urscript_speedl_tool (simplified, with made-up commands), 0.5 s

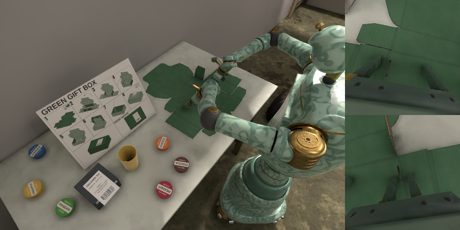R 244 910 971, -28 93 22, 62 0 79, 28. L 92 916 824, -45 82 35, 61 0 79, 110. Base. Camera 1835, -1 79 62, 100 1 0

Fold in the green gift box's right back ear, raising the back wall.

right: speedl(in_tool([0.136, 0.004, -0.027, 0.00, -0.37, -0.02]), a=5)
right: rq_move(186)
left: speedl(in_tool([0.000, 0.000, 0.000, 0.00, 0.00, 0.00]), a=5)
left: rq_move(0)
set_base([0.000, 0.000, 0.000])
